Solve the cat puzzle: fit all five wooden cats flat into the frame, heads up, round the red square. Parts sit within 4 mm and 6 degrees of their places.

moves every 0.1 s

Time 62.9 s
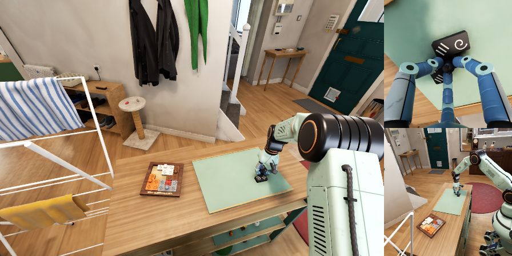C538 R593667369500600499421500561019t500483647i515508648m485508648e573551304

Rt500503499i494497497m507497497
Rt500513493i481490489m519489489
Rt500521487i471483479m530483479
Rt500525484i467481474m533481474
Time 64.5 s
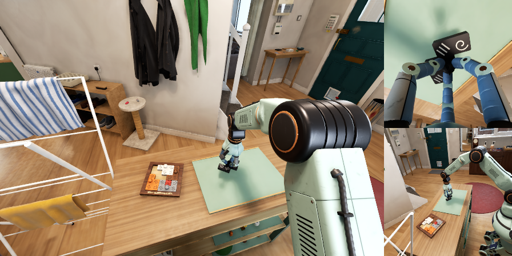C538 R548649369501600500469501595015t500486646i513508646m486508647e551540297

R441500500500523500500
R442500500501523501500
R441500500501523501500
R442500500500523501500
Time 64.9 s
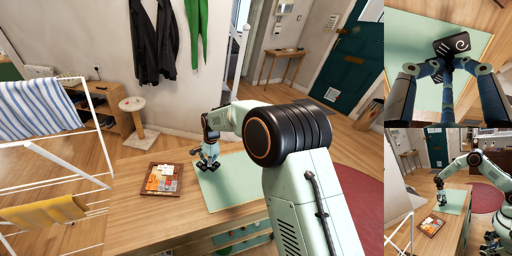C538 R519650369501600500508500600015t500486646i513508646m486507647e539542298

R442501500500523501500
R441501501500523501500
R440501500500523500500
R442500500501523500500m533483474
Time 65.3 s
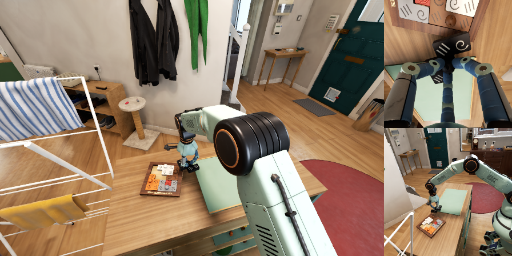C538 R493650369501600500542500591015t500486646i513508646m486507647e527548299

R442501500501523501500
R442502501501523501500
R443504501500522501500
R446508500500521501500
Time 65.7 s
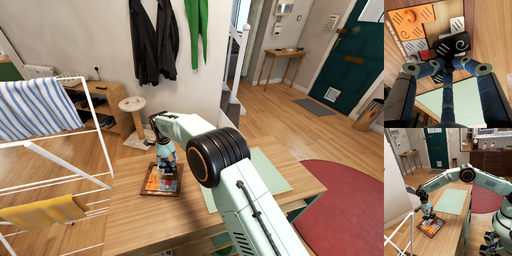C538 R468651370500600500570500572015t500486646i513508646m486508647e514559301

R457514500501517501500
R474521500501511500500
R487524500
R496520500500502501500
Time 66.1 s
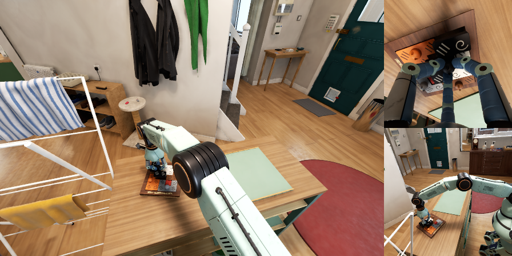C538 R458660370501600500579499561015t500486646i513508646m486508647e506571302

R500512500
R501505500
hold
hold
hold
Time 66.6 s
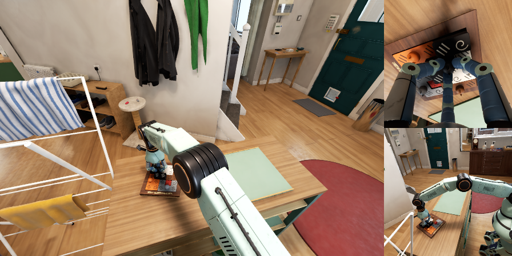C538 R458662370500600500579500561015t500486646i513508646m486508647e506573302

R499501501501498499500
R499502501501496499500
R499504501501497499500
R500505501
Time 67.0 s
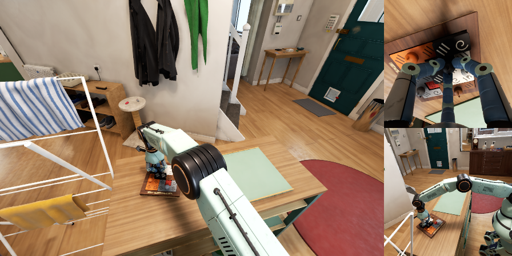C538 R457663370501600501577498564015t500486646i513508646m486508647e505573302

R500505500
R500505500
R500506500
R500500500i470481476m533483474
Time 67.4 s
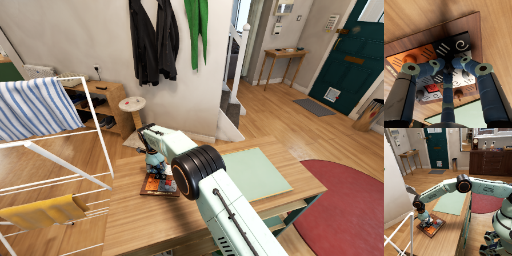C538 R457665370501600501577498564015t500486646i513508646m486508647e505575303

hold
hold
hold
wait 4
R501500500
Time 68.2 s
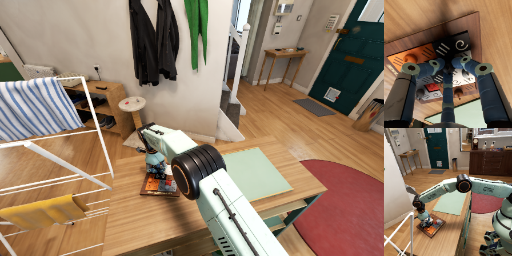C538 R457665370501600501577498564015t500486646i514508646m486508647e505574303

R501501500
R500503500
R500504500
R500505500
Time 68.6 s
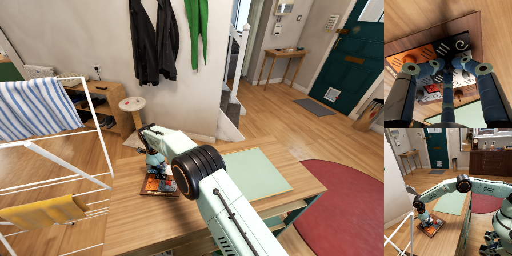C538 R458666370501600501577498564015t500486646i514508646m486508647e505575303

hold
hold
Rt500521487i471483479m530485478
Rt500510495i486492492m515493492
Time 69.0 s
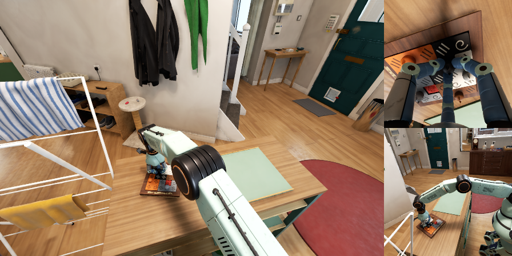C538 R458666370501600501577498564015t500486646i514508646m486508647e505575303

Rt500499500i501500500m499500500
Rt500498500i502501500m498501500
Rt500496500i503502500m497502500
R500501500
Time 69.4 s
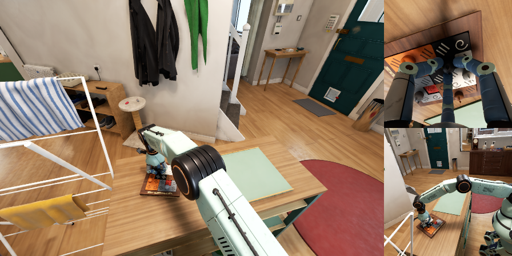C538 R458666370501600501577498564022t500482646i517510647m483509647e505575303

Rm498501500
Rt500499500i501501500m498501500
Rt500498501i502501500m498501500
R500493500t500494501i505503500m495503500
R500484500t500497501i502501500m498501500
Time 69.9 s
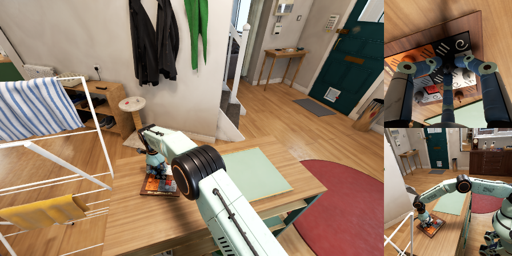C538 R458666370501600501577498564028t500479647i519511647m481511647e505574303

R503471496502499502500t500486500i511506500m489506500
R506461491504499504500t500480500i517509500m484510500
R511459484508500506500
R516465476512500508500
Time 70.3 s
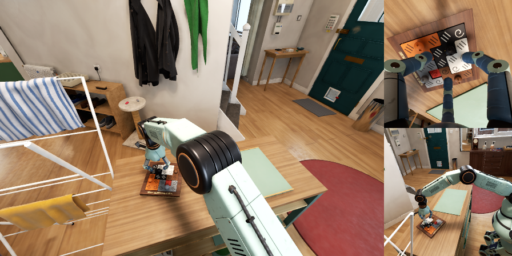C539 R460651366496600509577498564062t500460647i534519647m467519647e511556296

R518471473513500510500
R519476472513500510500i501501500
R517482476511500509500
R513486481509500507500
